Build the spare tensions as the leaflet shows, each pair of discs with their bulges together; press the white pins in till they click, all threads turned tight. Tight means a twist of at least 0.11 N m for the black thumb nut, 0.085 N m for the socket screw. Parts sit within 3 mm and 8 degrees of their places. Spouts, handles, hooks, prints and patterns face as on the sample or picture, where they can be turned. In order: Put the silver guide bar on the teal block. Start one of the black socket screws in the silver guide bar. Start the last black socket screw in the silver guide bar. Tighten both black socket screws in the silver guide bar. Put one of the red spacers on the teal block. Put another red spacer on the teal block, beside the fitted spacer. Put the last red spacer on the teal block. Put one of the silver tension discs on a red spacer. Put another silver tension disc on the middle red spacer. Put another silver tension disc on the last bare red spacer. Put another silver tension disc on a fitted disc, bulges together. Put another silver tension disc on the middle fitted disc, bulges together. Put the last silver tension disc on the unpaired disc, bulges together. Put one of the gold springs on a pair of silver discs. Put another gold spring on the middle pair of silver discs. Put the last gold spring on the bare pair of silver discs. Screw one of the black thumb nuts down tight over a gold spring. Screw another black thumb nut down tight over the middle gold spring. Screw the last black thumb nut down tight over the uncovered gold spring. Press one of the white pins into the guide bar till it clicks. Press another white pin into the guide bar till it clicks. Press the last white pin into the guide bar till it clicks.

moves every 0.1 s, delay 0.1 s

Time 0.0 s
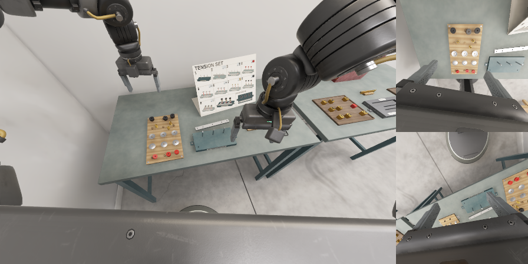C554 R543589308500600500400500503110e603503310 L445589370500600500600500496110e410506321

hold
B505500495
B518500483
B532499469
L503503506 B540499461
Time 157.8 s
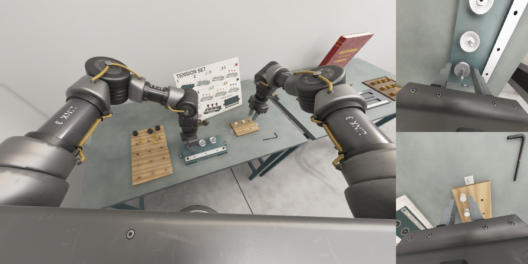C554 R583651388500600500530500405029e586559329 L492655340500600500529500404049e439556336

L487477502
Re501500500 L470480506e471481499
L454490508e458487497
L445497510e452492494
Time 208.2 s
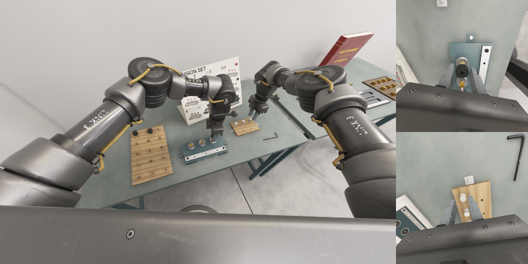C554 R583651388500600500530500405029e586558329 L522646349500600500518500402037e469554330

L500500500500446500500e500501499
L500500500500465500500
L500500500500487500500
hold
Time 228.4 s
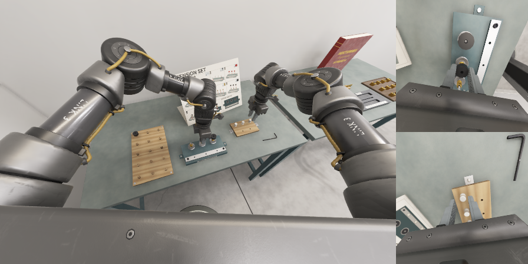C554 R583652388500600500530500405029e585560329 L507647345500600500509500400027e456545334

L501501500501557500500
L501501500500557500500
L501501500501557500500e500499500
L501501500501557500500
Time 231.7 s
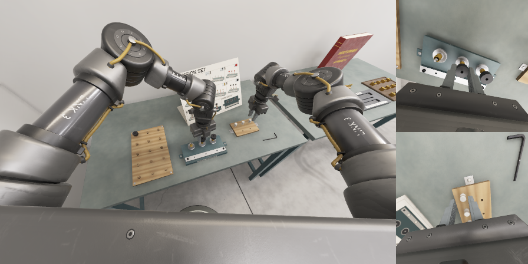C554 R583652388500600500530500405029e585560329 L507647345500600499591501542027e460538332

L500500500500498500500
L500500499500481500500
L501501499500459500500
L500501500500446500500
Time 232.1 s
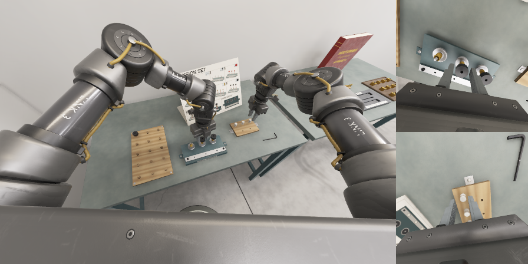C554 R583652388500600500530500405029e585560329 L507647344500600499586500551037e459539333

L500501500500443500500
L500500500500444500500
L500500500500444500500
L500500500500444500500
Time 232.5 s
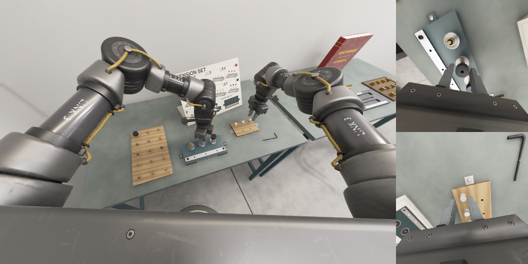C554 R583652388500600500530500405029e585560329 L507647344500600499524501597037e456545334

L500500500500444500500
L500500500500443500500
L499500500500444500500e497510502
L500500499500444500500e499503500
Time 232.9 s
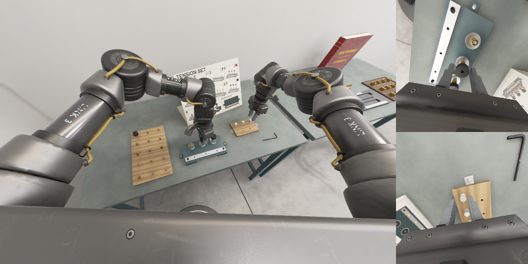C554 R583652388500600500530500405029e585560329 L507647345501600500445501584037e452552335

L500500500500444500500e501502501
L500500500500443500500e502499501
L500500500500444500500e501500500
L500499499500444500500e501499500
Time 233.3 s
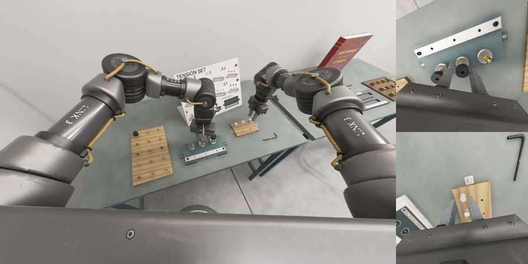C554 R583652388500600500530500405029e585560329 L507647345500600500401500516037e452553335

L500500499500443500500e501501500
L500500500500443500500e500500499
Re500501500 L500500500499444499500e501497500
L500499500499444499500
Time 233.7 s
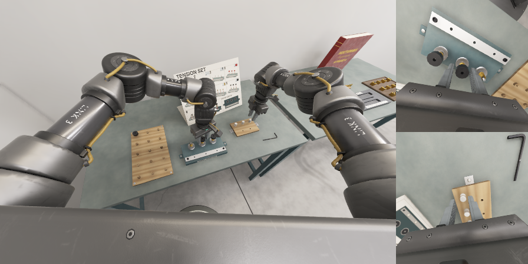C554 R583652388500600500530500405029e585559329 L507647344500600501421500439037e453553335

L500499500500443500500e501500500
L499501500500444500500e500502500
L500500500500444500500e502497500
L500500500499444500500e501500500
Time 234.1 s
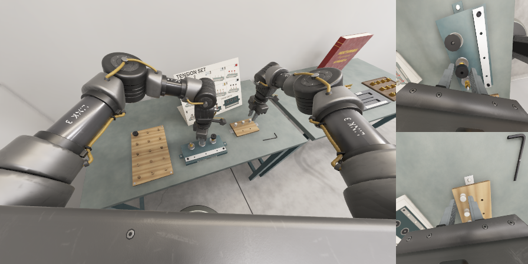C554 R583652388500600500530500405029e585560329 L507647345500600500491501400037e452553335

L500500499499445500500e502497500
L500500500500462499500
L500500500500484500500
L499500500500497500500
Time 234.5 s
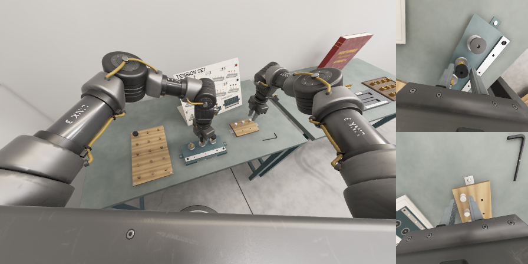C554 R583652388500600500530500405029e585560329 L507647344500600500558500419037e452552335

hold
hold
L500499500500500500463
hold
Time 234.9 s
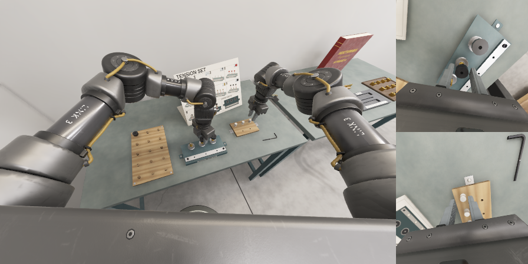C554 R583652388500600500530500405029e585560329 L507647345500600500561500420037e452553335

L500500499
hold
L500500499500502500500
L500500499500519500500
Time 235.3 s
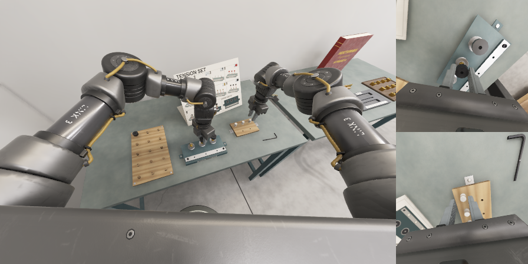C554 R583652388500600500530500405029e585560329 L507647344500600500561500420029e452553335

L500500499500540500500e504489499
L500500499500553500500
L500500499500557500500
L500500500501557500500e507484498
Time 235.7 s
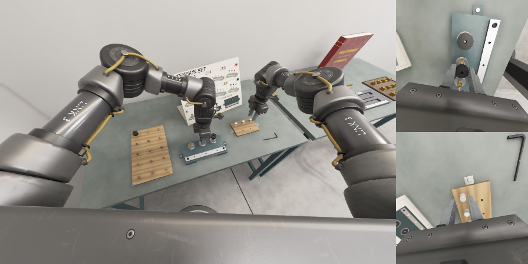C554 R583651388500600500530500405029e585560329 L507646345500600500507500400029e454548335

L500500500501557500500
L500500500501557500500
L500500500501557500500e510484496
L500500500501557500500e508489497
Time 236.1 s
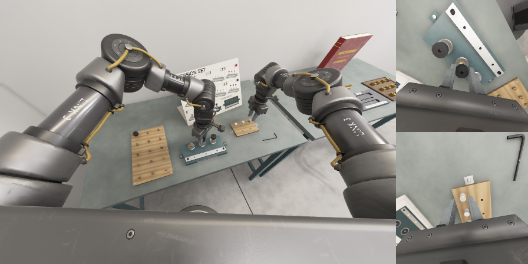C554 R583652388500600500530500405029e585560329 L507647344500600499431500428029e457543334

L500500500501557500500e503497499
L501500501501557500500e500500500
L501500501501557500500e500501500
L501500501501557500500e500500500
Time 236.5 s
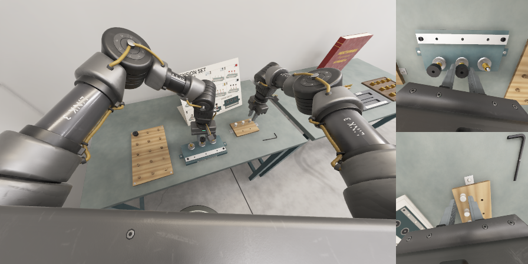C554 R583652388500600500530500405029e585560329 L507647344500600499400500502029e459540333

L501500501501557500500e500500500
L501500501501557500500e497502501
L501500501501558500500
L502500500500557500500e500500500
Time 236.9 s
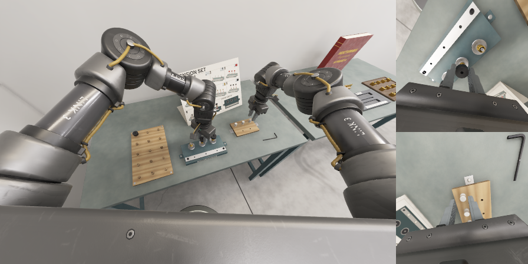C554 R583652388500600500530500405029e585560329 L507647344500600500434500575029e458540333

L502500500500557500500e500500500
L502500500500557500500e500500500
L502500500500558500500e500500500
L502500500500556500500e500501500
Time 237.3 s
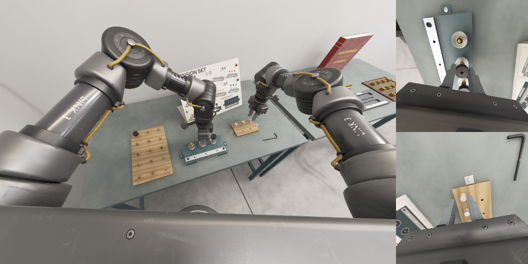C554 R583652388500600500530500405029e585560329 L507647344500600500512500599029e459540333

L502500500500557500500e500499500
L502500499500558500500e498502501
L502500499500556500500
L502500499500538500500
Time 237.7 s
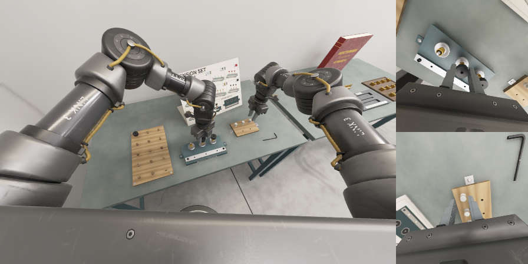C554 R583652388500600500530500405029e585560329 L507647345500600500581500559029e459540333

L501499499500517500500
hold
hold
L501499499500499500510
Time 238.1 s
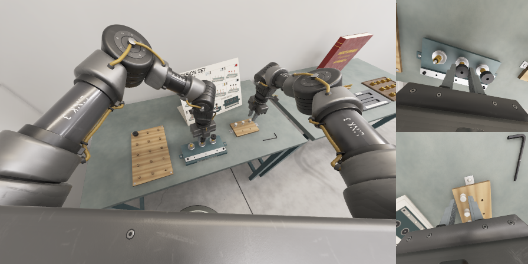C554 R583652388500600500530500405029e585560329 L507647344500600500593500537029e459539332

L501499499500499500509
hold
hold
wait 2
L500500500500498500500
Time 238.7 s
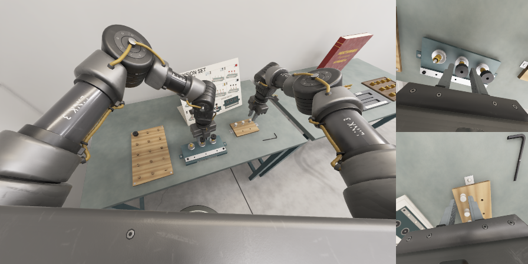C554 R583652388500600500530500405029e585560329 L507647344500600500593500537038e459539332

L500500500500481500500
L500500500500459500500
L500500500500446499500
L500500500500442499500
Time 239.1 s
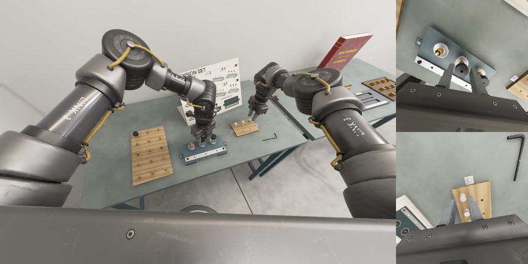C554 R583652388500600500530500405029e585560329 L507647344500600500572500569038e458541333

L500500500500442500500
L500500500500442500500
L500500500500442500500
L500500500500442500500
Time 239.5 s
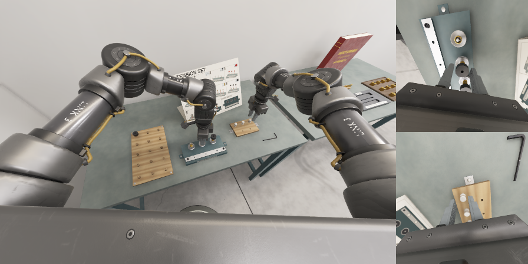C554 R583652388500600500530500405029e585560329 L507647345500600500496500600038e455548334

L499500500500443500500
Re500501500 L499500500500442499500e497506501
L500500500500443499500
L500500499500442500500e501500500
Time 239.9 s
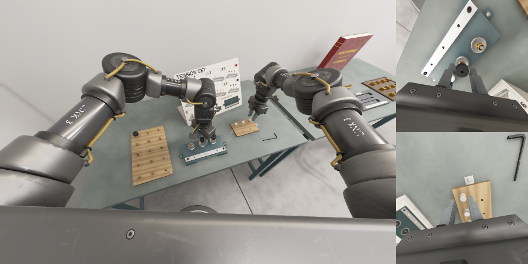C554 R583652388500600500530500405029e585560329 L507647345500600500423500564038e452553335

L500500499499442500500e502497500
L501499500500443500500e503496500
L500500500500443500500e500502500
L500500499500442500500e500502500
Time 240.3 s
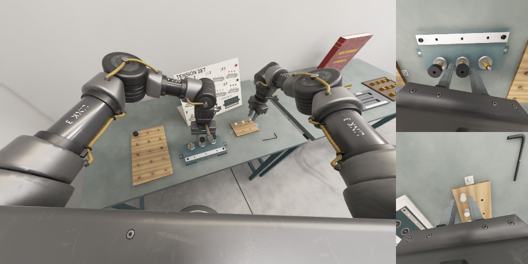C554 R583652388500600500530500405029e585560329 L507647345500600500401500486038e453552335

L500500500500442499500e500498501
L500501499500442500500e501502500
L500499501500442500500e500498499
L500500499500442500500e501501500
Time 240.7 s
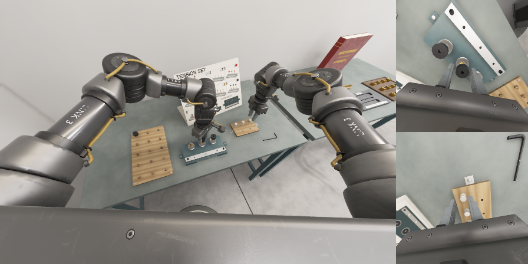C554 R583652388500600500530500405029e585560329 L507647344500600500445500416038e453553335

Re500500499 L500499500500443500500e500498500
L500500500500442499500e500499501
L499500500500442499500e499498501
L499500500499443499500e498501501
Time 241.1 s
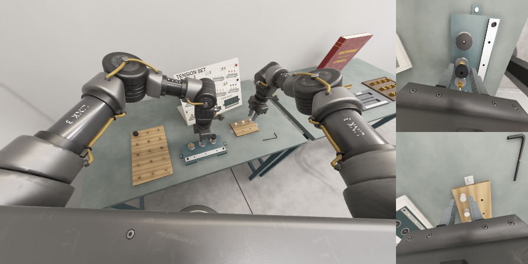C554 R583652388500600500530500405029e585560329 L507647344500600500525500403038e453553335

L500500500499462500500
L500500500500484500500
hold
L500500499500500500500
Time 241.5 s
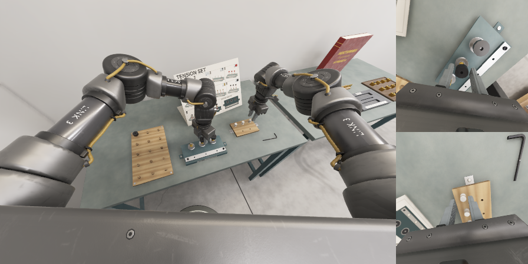C554 R583652388500600500530500405029e585561329 L507647345500600500565500424038e452554335

hold
L500500500500500500462
hold
hold
hold
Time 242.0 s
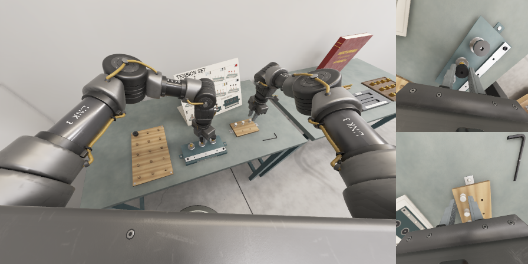C554 R583652388500600500530500405029e585561329 L507647345500600500565500424029e452554335

L500499499500502500500
L500499499500519500500
L500500499500541500500e504487500
L500500499500554500500
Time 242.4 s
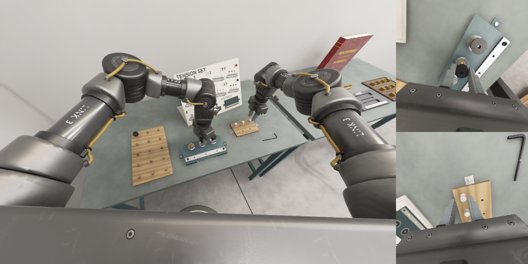C554 R583653388500600500530500405029e585561329 L507647344500600500550500413029e452553335

L500500499500557500500
L500500500500558500500
L500500500500558501500e510483497
L500500500500558501500
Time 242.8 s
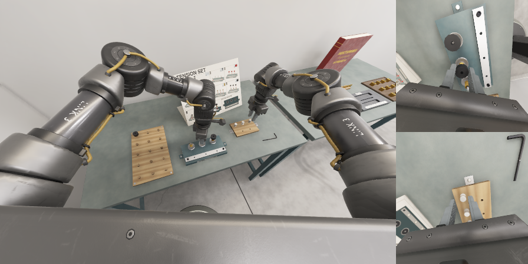C554 R583653388500600500530500405029e585561329 L507648344501600500470500405029e455547334

L500500500500558500500
L500500500500558500500e505491498
L500500500500558500500
L500500500501557500500e503498499
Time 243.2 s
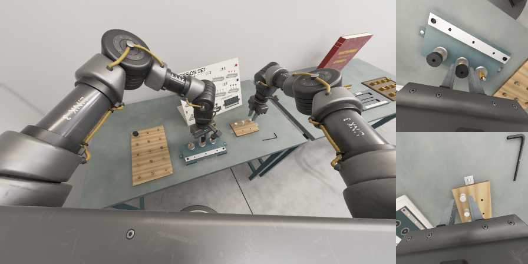C554 R583652388500600500530500405029e585561329 L507647344500600499409500458029e458541333

L501500501501558500500e498504501
L501500501500557500500
L501500501500557500500e500500500
L501500501500558500500e500500500
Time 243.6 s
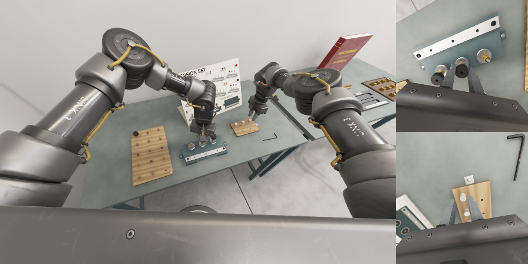C554 R583652388500600500530500405029e585561329 L507647344500600499408500540029e459540333

L501500500500558500500e500500500
L501500500501558500500e500501500
L502500500500558500500e500501500
L502500500500558500500e500500500
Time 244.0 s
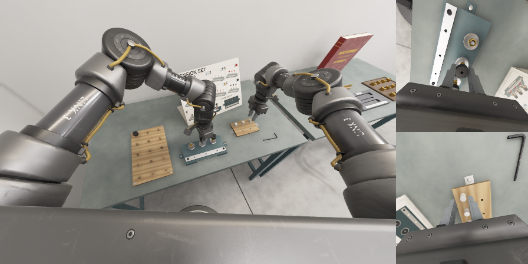C554 R583652388500600500530500405029e585560329 L507647344499600500468500595029e459540333

L502500500500558499500e500500500
L502500500500557499500e500500500
L502500500500557500500e500499500
L502500499500557500500e498503501
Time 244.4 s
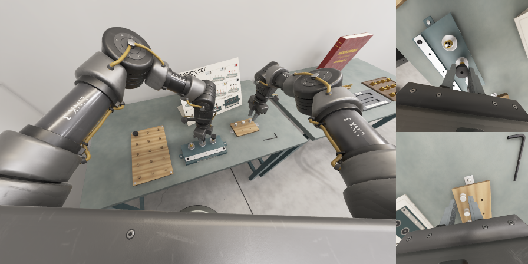C554 R583652388500600500530500405029e585560329 L507647345499600500549500587029e459540333

L502500499500557500500
L502500499499539500500
L501500499499516500500
hold
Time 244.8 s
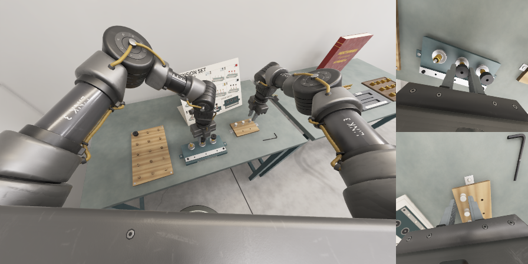C554 R583652388500600500530500405029e585561329 L507647345500600500592500539029e460539333

hold
L501500499500500500510
L501500499500500500509
hold
